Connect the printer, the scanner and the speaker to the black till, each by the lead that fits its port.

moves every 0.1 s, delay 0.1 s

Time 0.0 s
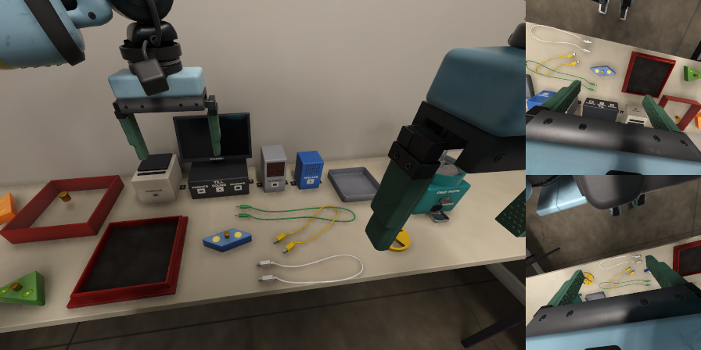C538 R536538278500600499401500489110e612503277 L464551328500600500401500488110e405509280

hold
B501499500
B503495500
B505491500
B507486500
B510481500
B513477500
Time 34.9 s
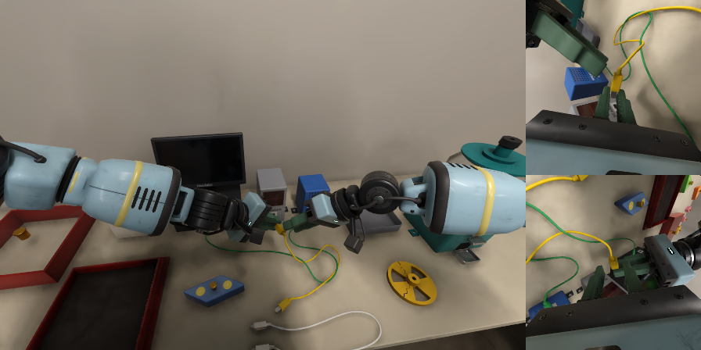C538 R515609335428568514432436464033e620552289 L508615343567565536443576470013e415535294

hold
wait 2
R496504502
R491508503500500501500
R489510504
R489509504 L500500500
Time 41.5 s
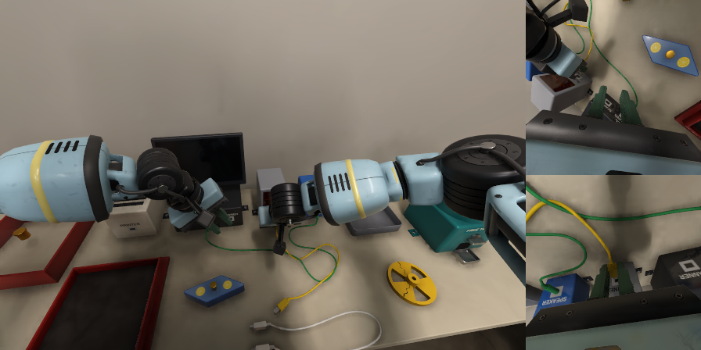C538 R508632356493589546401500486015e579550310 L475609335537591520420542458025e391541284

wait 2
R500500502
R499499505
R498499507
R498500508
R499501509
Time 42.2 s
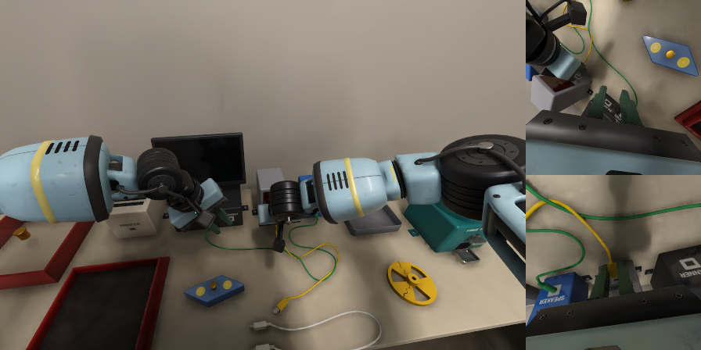C538 R507632357493589545401500486015e578550310 L475609335537591520420542458025e391541284

R499501511
R499501513
R499501514
hold
hold
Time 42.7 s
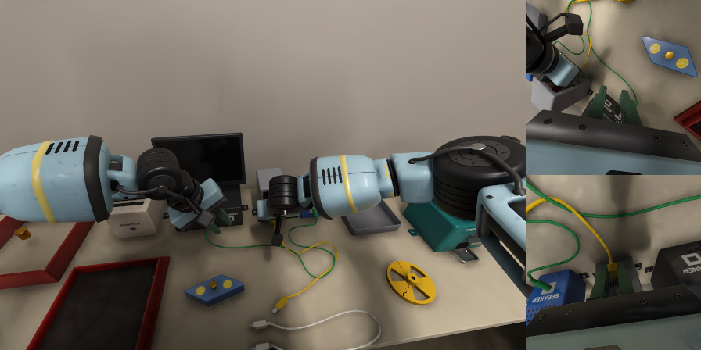C538 R506632361493589545401500486015e576550311 L475608335537591520420542458025e391541284

hold
R501501504
R501500500
R501500499
hold
R501500499
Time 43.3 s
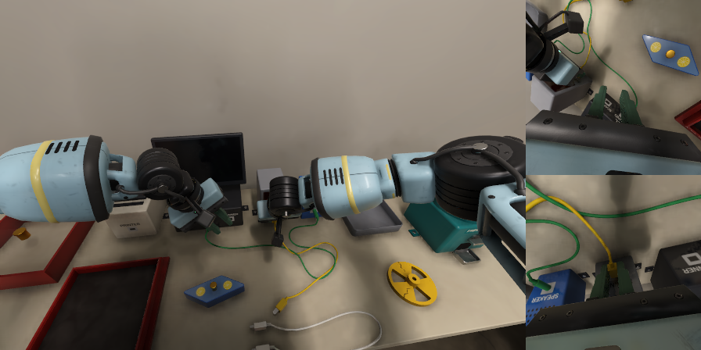C538 R507632360493589545401500486015e577550310 L475609335537591520420542458025e391541283

hold
R501500499500501500514
hold
hold
hold
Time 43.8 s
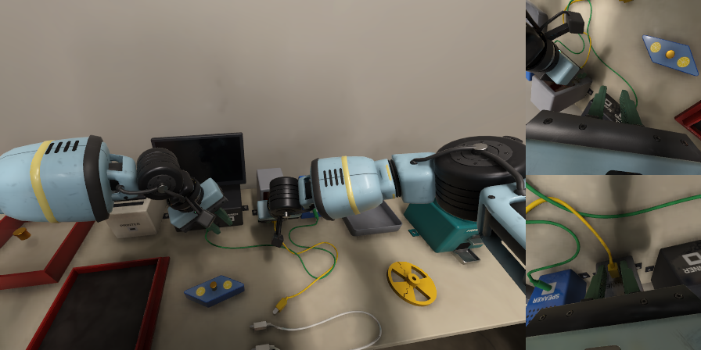C538 R507632360493589546401500486026e577550310 L475609335537591520420542458025e391541283

hold
hold
R501492493 L503502497499495501500
R502483486 L506503493499489502500
R504474480500499502500 L509504489498482504500
R508472475499497504504 L511505486497477504500
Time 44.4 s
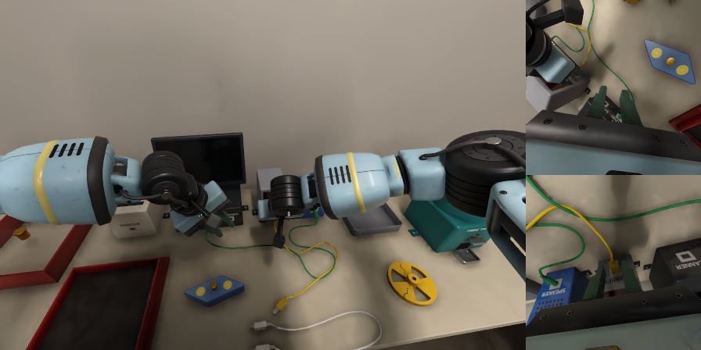C538 R507627356493589546401499486029e579548310 L476609333533592522424540449025e392540284

R515472476498494511500 L513506484496474504500
R521475479496491518500 L514506482495473504500
R525478480494489522500e566497469 L514506482495473504500
R525479481494488522500 L514506482494473504500e529494512
R524479481493488521500 L514506481494473503500
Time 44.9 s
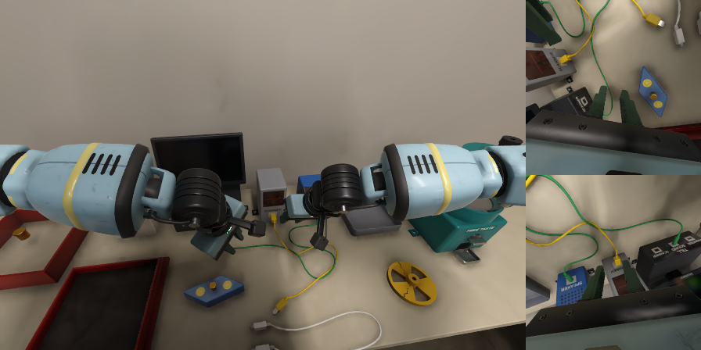C538 R517613344463585536408471473033e604542300 L483612324514595526455530416025e403536290

R524479482492489521500 L514505482494473502500
R522483484492490518500 L514507481493473501500
R518485488494492515500 L515507481494473501500
R513489491495494511500 L515507481494473501500
R509493494496495507500 L515507480494473500500
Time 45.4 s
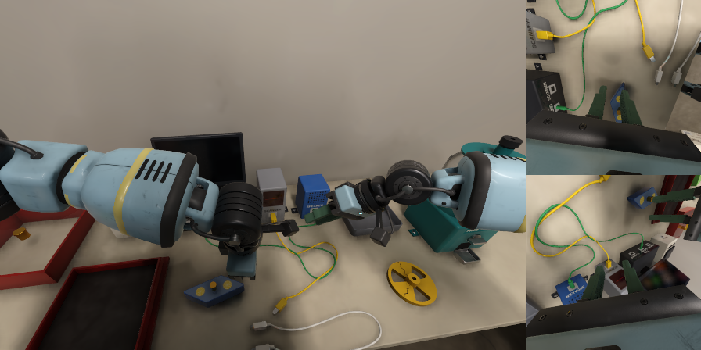C538 R529604336432571517428440465033e626546282 L491616313500598519501519402025e418536295

R504496497498497504500 L515509480494473499500e520507504
L516512481494473498500e518509504
L516514481494473497500e516512503
L516516481494474497500
R500499500 L515514484496477497500
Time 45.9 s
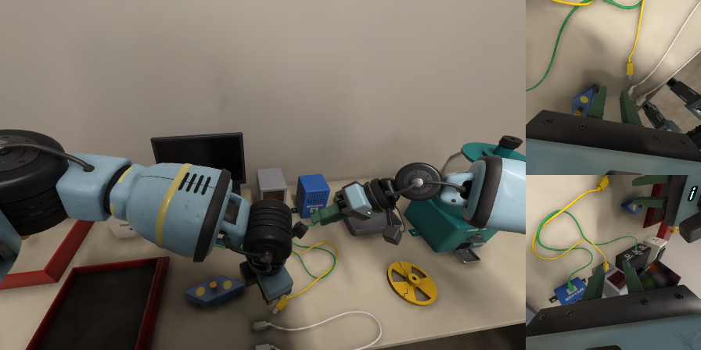C538 R530602335428568513433435464033e629549279 L500622303497600506549507413025e428542297

L512515486496481497500
L509510490497486498500
L506506493498490499500
L503504496499495499500
hold
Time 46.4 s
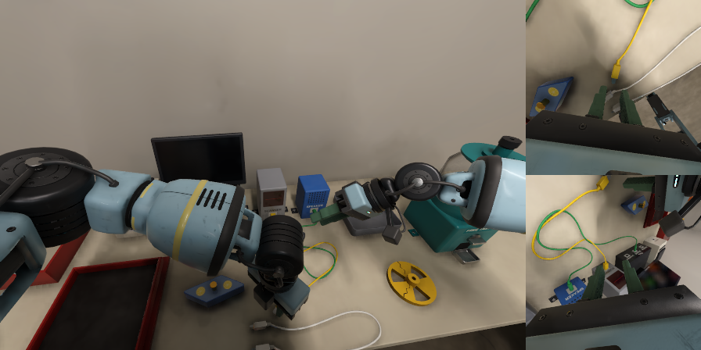C538 R530602335428568513433435464033e629549279 L505628297499600500572500430025e433548298

hold
hold
hold
L501507501
L501516502
L501523502
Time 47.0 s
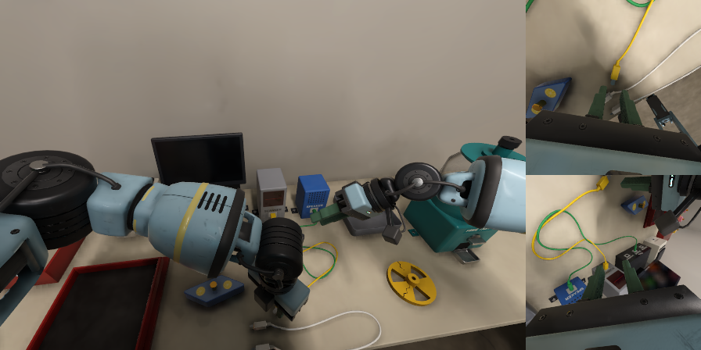C538 R530602335428568513433435464033e629549279 L505629297500600500572500430025e433549298

L501524502
L500520502
L500514501
L500508500
hold
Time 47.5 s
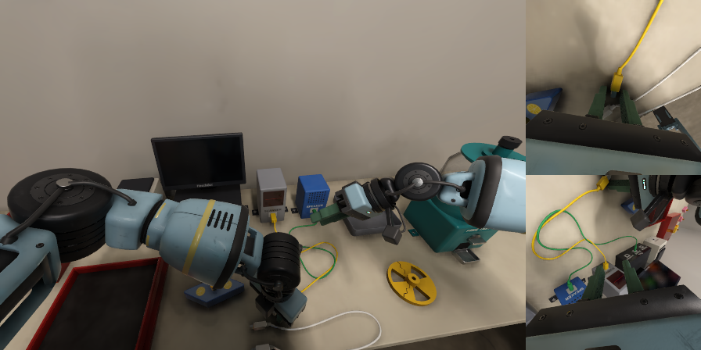C538 R530602335428568513433435464033e629549279 L506640298500600500572500430025e435556298

hold
L500500500500500500475
hold
hold
hold
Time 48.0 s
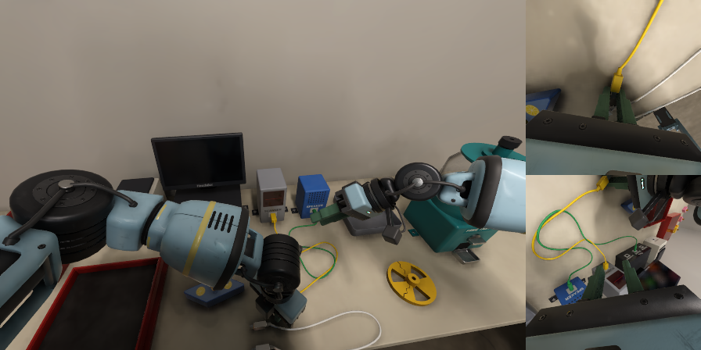C538 R530602335428568513433435464033e629549279 L506641298500600500572500430013e435556298

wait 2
L500489500
L499478501501502500500
L495470505503507502500
L491468510504512504500
L488470515506518505500e497471500
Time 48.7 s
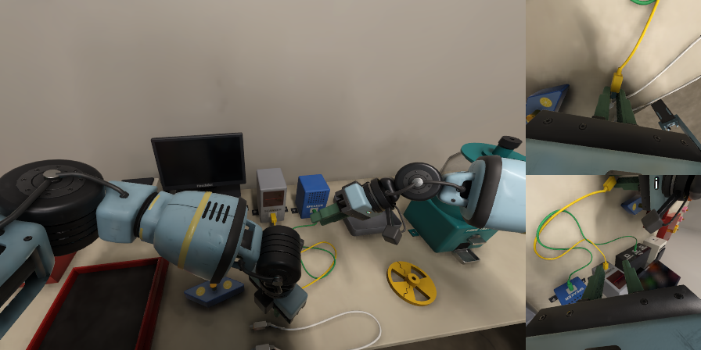C538 R530602335428568513433435464033e629549279 L505633299499600502568502427013e433551298

L486476518508522506500
L485481519510523506500
L485483520510523505500
L485488519510524504500
L486492519511524503500
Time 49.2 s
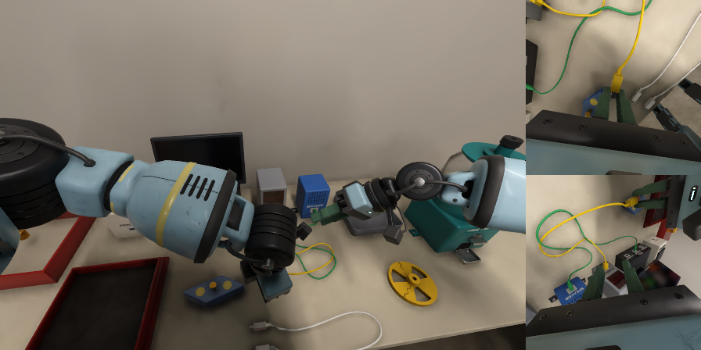C538 R530602335428568513433435464033e629549279 L498619308493598519535520408013e430537297

L487495520511523501500
R498500500 L487497520511523500500
R491500499 L488499519511524500500e477493494
R481500497 L488499518511524499500e476495493
R468500496 L489499518511523497500e471498491
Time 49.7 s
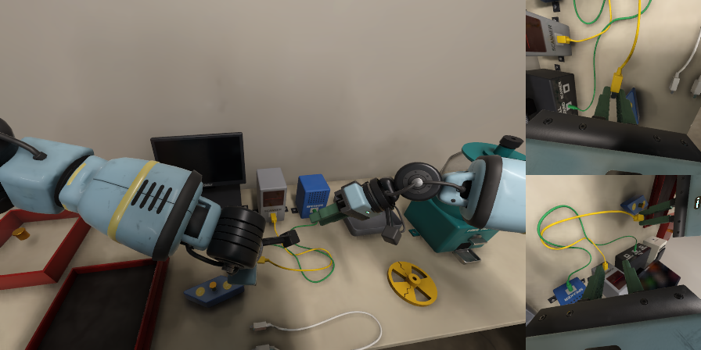C538 R530602335428568513433435464033e629548279 L491617317502593538496538408013e419533294

R457500495 L489499518510523496500
R449499494 L489497518510524496500
R447501492e464488532 L489499517510523495500
R449500493e461486530 L490497517510523493500
R452502495e460490526 L490497516509524493500
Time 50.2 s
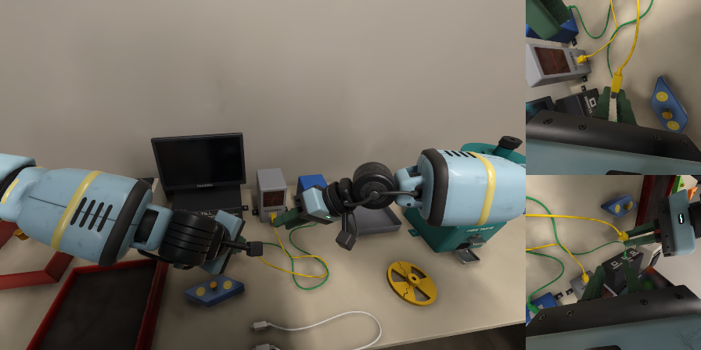C538 R506602331428568513433436464033e614544294 L484616328529582550459558430013e402534289

R459507498e464497521 L491496516508523493500e471508484
R469513500e470503516 L491497514507522492500e477509487
R479514501 L492498512505520492500e489496492
R487508502 L494494511505517493500e505479499
R495505501 L497496507504512495500
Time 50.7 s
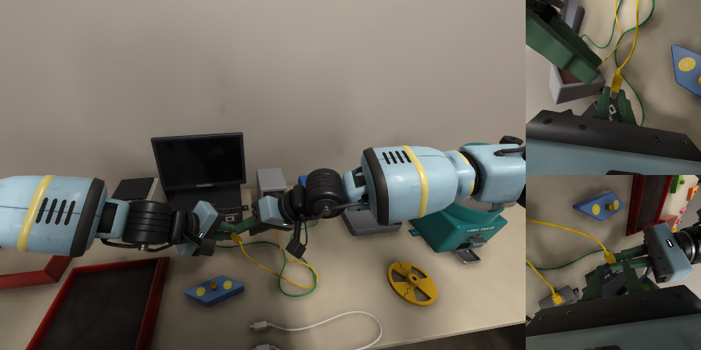C538 R487606330428568513432436464033e597543304 L480615335556570543445571457013e390535282

L498499504502508497500
L498498503
L499500501500501500500
hold
hold
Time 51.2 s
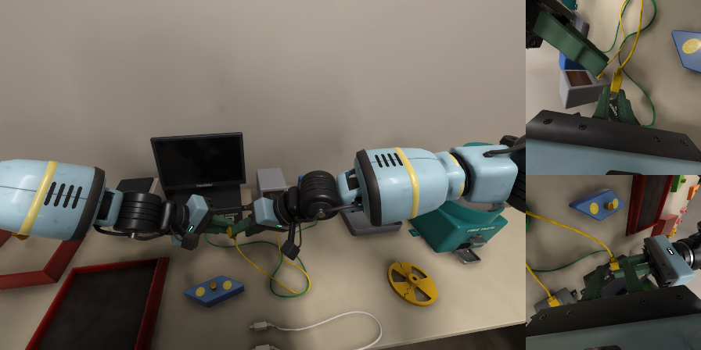C538 R485608330428568513432436464033e595544305 L478613338567564536443577470013e394528283

R500500500 L500500499
hold
hold
hold
R496504502
R492508504
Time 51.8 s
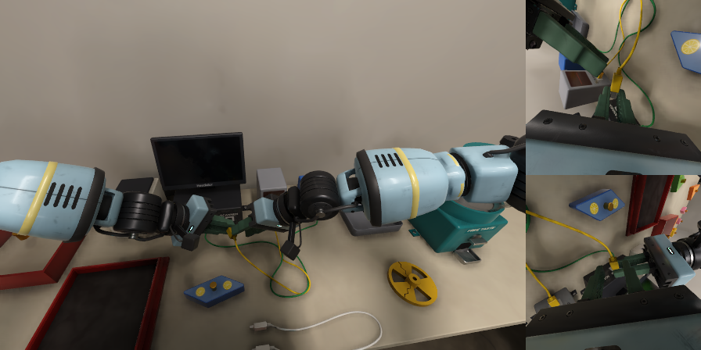C538 R484608330428568513432436464033e595544305 L478613338567564536443577470013e394528283

R489510504500499501500
R489509504
R491508503
R493507502
R496504501
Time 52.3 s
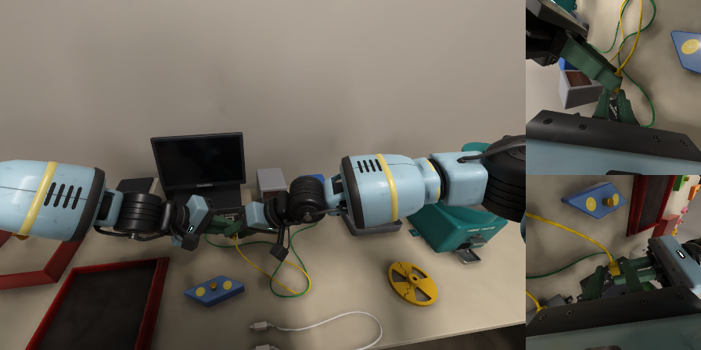C538 R479613332427568512433435463033e590547307 L478613338567564536443576470013e394528283

hold
R500500500
R500500500500500500467
hold
hold
hold
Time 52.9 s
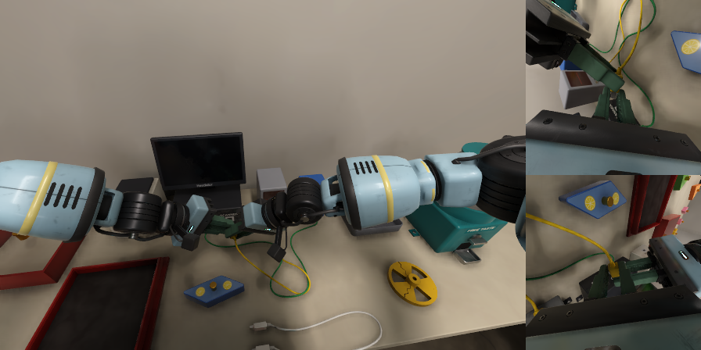C538 R478613332427567513434435463016e589548307 L478614338567564536443576470013e394528283

hold
hold
L500500500500501500512
hold
hold
hold
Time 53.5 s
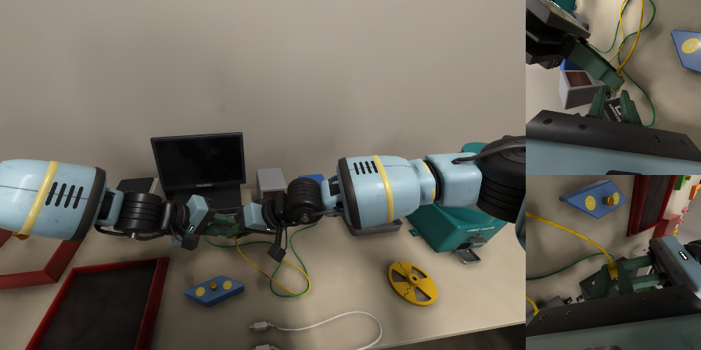C538 R478614332427568513433435463015e589548307 L478614338568564536443576470025e394528283

L496496498499498501500
L489490495498494503500
R500500500501501499500 L483487494497492505500
R501502502502502497500 L480488493496492506500
R501503503502503495500 L478489493495492507500
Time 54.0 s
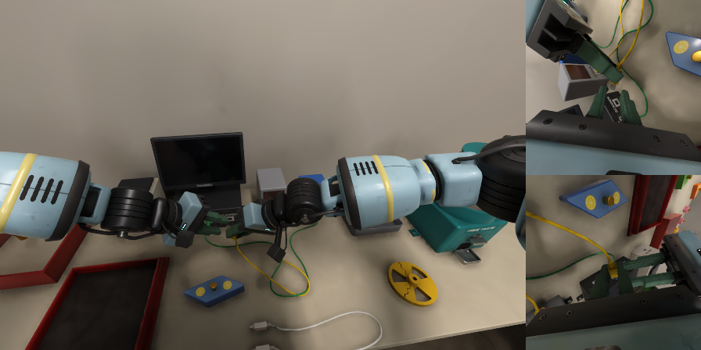C538 R479614332428568514432436463015e589548307 L472609336561569539442572463025e392523280

R502504504503503494500e493493502 L478491494495493507500e503473488
R502503504503503494500 L480495496496495507500e498487490
R502504505502503494500e495495501 L483500496496498506500e494495493
R501504505502503495500 L485501496495499506500
R502506504502503495500 L485503496495499506500
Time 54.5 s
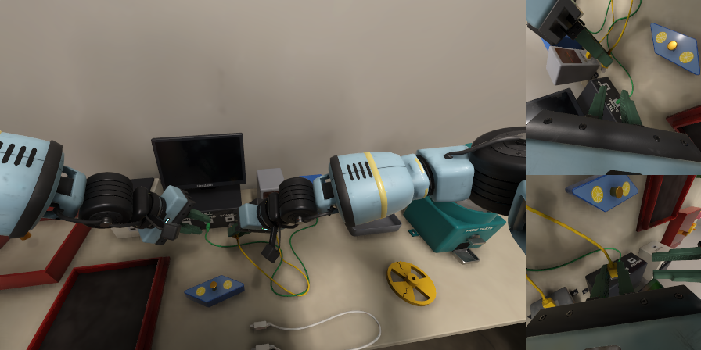C538 R479616335436574520425445464015e586545309 L463606334550577539439563453025e392513275

R502501504503503495500 L486498498496499505500
R502503504503503494500 L485500497495498505500e487508494
R503506507504506489500 L479501496494498507500e484512493
R506510511505509483500 L472501495492498510500e483513492
R507511513506511480500 L473502495492498510500e486511493
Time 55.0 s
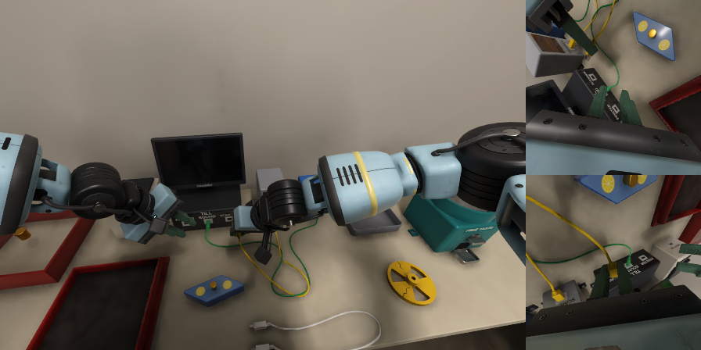C538 R481619338451582530414460468015e581545310 L452607332537587531433549444025e385516271

R508511513506511479500 L479502496494498508500e492507496
R508508511505510481500 L488500499497499504500
R507508509503509484500
R505507507502507488500 L500500500
R504504504501504492500
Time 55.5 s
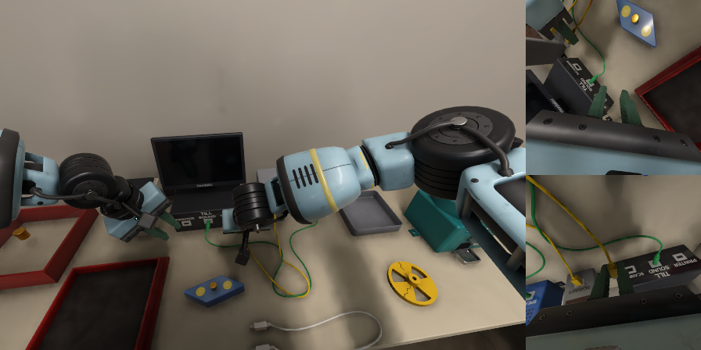C538 R485623344487589544402494483015e563540311 L444607330529593525430538439025e381520268

R502501502501502495500
hold
hold
hold
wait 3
R492506503
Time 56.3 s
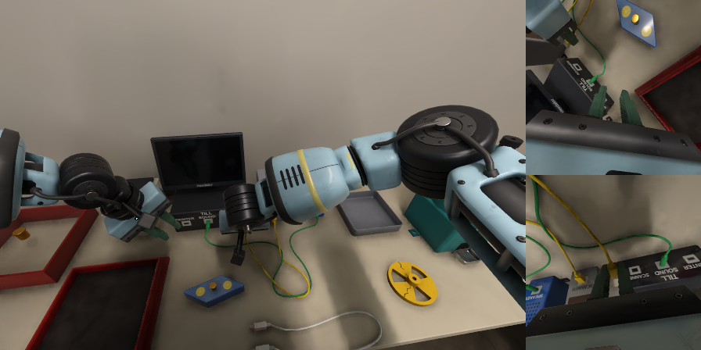C538 R486624345494589545401500486015e558540311 L444607330529593525430538439025e381519268

R484512506
R477516507
R476515508
R482512510
R489506511
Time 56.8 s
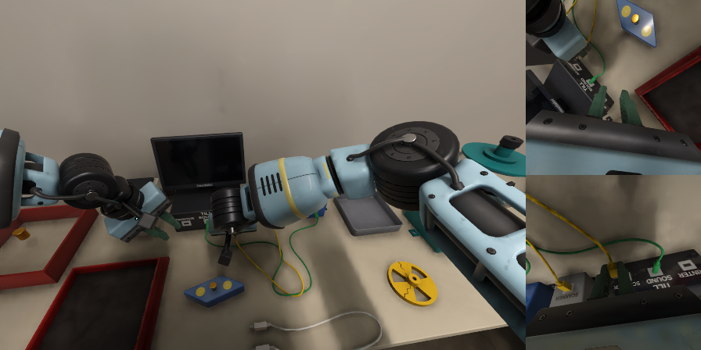C538 R477630347494589545401500486015e549546310 L444607330529593525430538439025e381519268

R496502508
R499501503
hold
hold
R499500502
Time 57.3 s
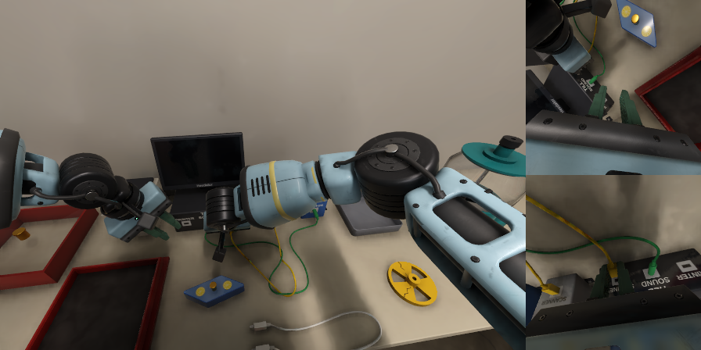C538 R474632351493589545401500486015e546549310 L444607330529593525430538439025e381519268

R499500505
R499500507
R498500508
R498500509
R499500513
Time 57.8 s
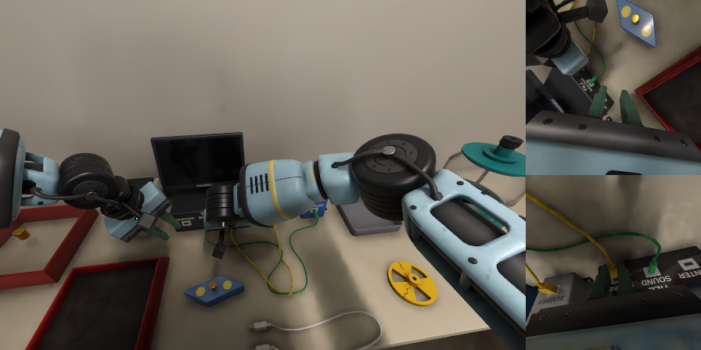C538 R474632353493589545401500486015e545550310 L444607330529593525430538439025e381519268

R499501516
R499501514
R500501511
hold
hold
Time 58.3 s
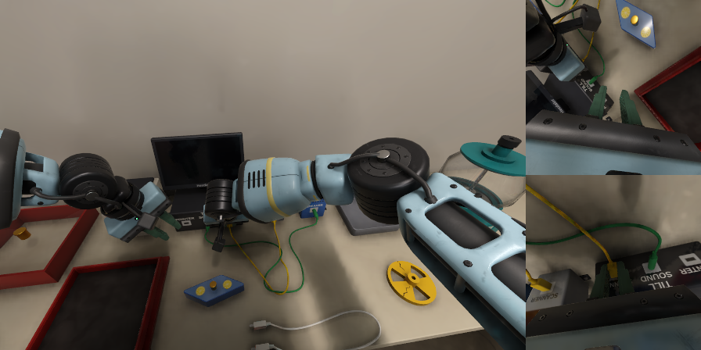C538 R473631357493589544401500485015e544551310 L444607330529592525430538439025e381520269

R501501504
R502501500
R502501498
hold
hold
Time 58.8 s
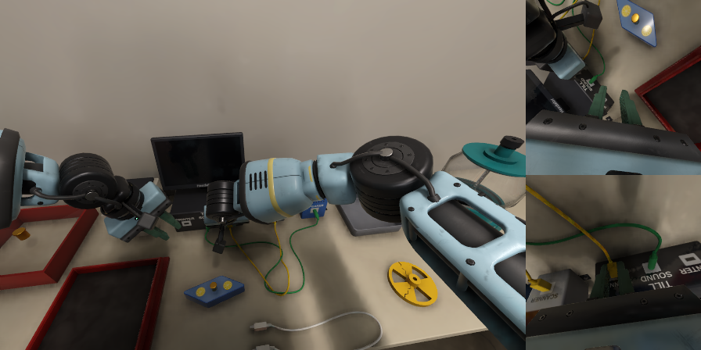C538 R473631355493589545401499485015e545550309 L444607330529593525430538439025e381519268

R501501499500501499514
hold
R501500499500500500500
hold
hold
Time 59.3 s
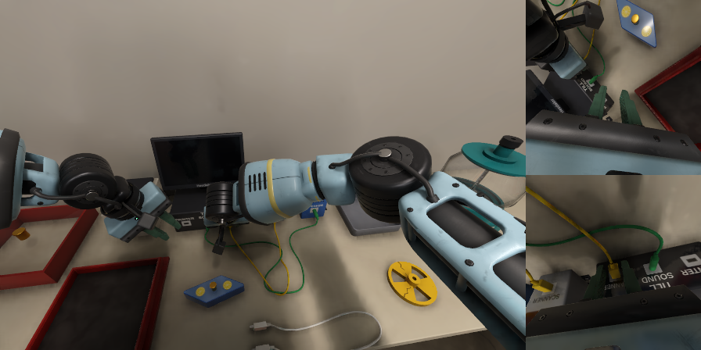C538 R473632355493589546401500486029e545550310 L444607330529593525430538439025e381519268

hold
hold
hold
R499500500
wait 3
R501492493 L500499495503503501509e493504495
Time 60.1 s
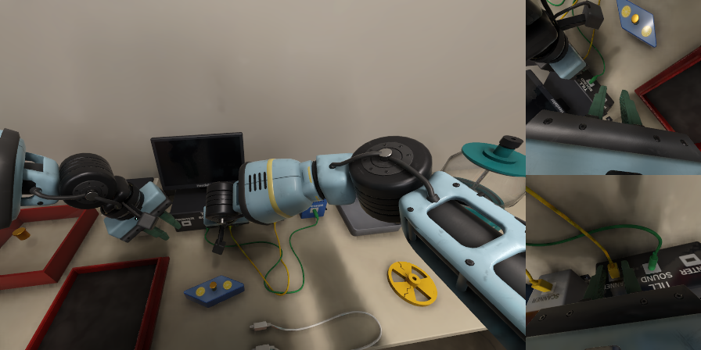C538 R473631355493589546401500486029e545550310 L444607330529592525430538439025e381519268

R502482485 L500498489507506501500e485508488
R503473477499503500500 L499496483513509500500e474516478
R506472471498506500493 L499494478517511498500e469522470
R510479467496514499500 L500495473519512496500e464533462
R512483468494521500500 L501491474520513495500e466537457
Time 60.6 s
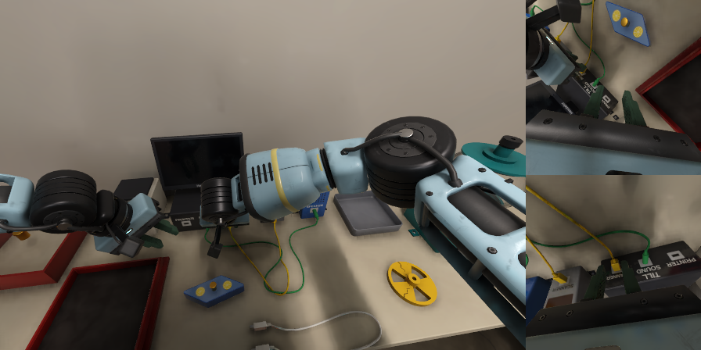C538 R475622346495589544401499490022e548542310 L444606323532587536424547456034e371526260

R514494467491525500500e499492499 L501495475517511495500e472537459
R514493469492526501500 L501492480514509494500e480528462
R513496469492526502500 L501495484510507495500e488519471
R513501468492526502500 L501498489506504497500e492515480
R512500469493526503500 L501498495503502498500
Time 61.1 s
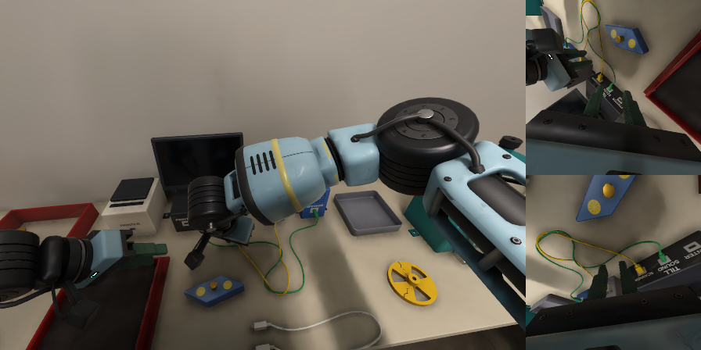C538 R482617329510595531406499534022e549537310 L445603311548570552423563486034e358542240

R512501469493525504500
R511502469493525505500
R511501469494526505500
R511504468494526505500
R510508469495525506500
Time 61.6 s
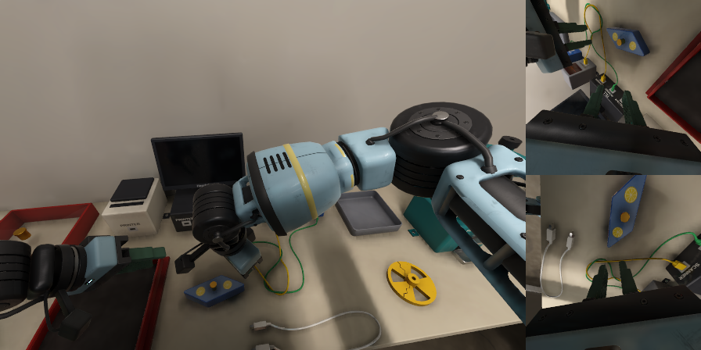C538 R488618312513598513432499574022e555539311 L445602310550568553424564489034e357545237

R509513470496525507500
R509516471496525507500e515510502
R508517474497522506500
R506516479498518505500
R504512485499513504500
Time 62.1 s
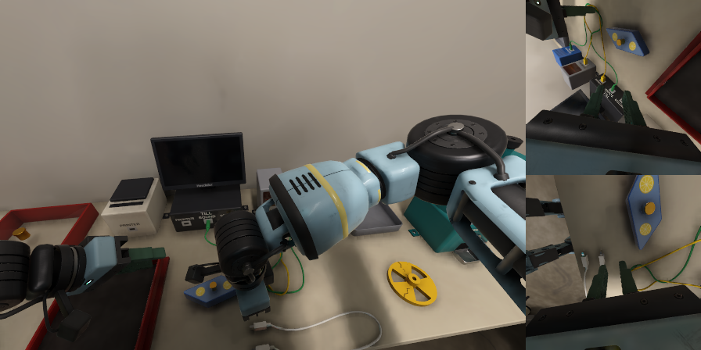C538 R493625296504600502471500596022e563544311 L445602310550568553424564489034e357545237

R503510490499509503500
R502505494499505502500
hold
R500500500
hold
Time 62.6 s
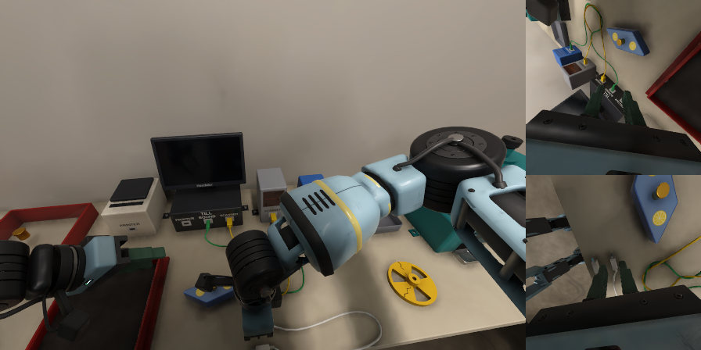C538 R495629291499600500486500599022e566547312 L445602310550568553424564489034e357545237

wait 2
R495506499
R491512498
R490519498
R492521498
R495519498
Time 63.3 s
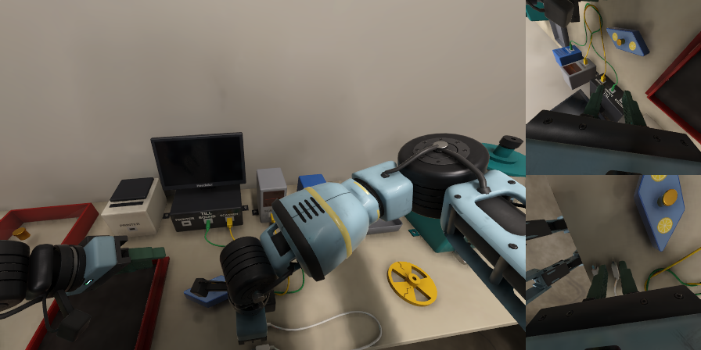C538 R492634290500600500486500599022e562551312 L445602310550568553424564489034e357545237

R498514500
R500508500
R500502500
hold
R500500500500500500478
R500500500
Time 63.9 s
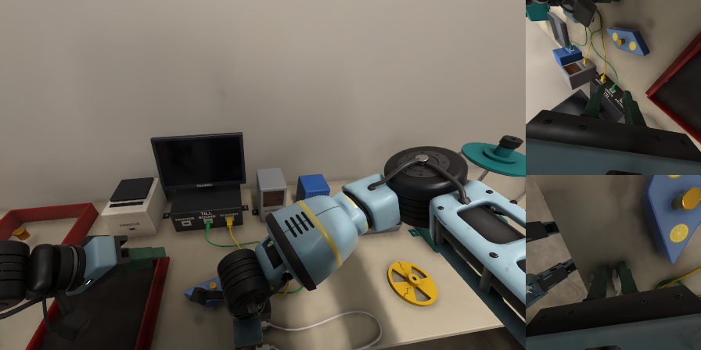C538 R491640290500600500486500599022e560555311 L445602310550568553424564489034e357544237

hold
hold
hold
hold
R500488500
R500476501499501500500e501483500
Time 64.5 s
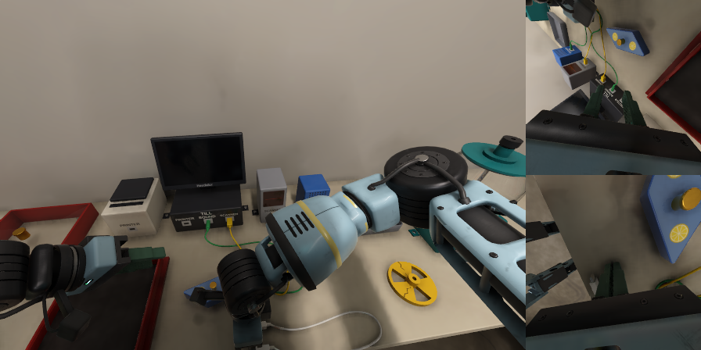C538 R491640290500600500486500599003e560555311 L445602310550568553424564489034e357545237

R499468506496507499500
R499466511493513499500
R498469515489519500500
R497474517487523501500
R496480518486524502500
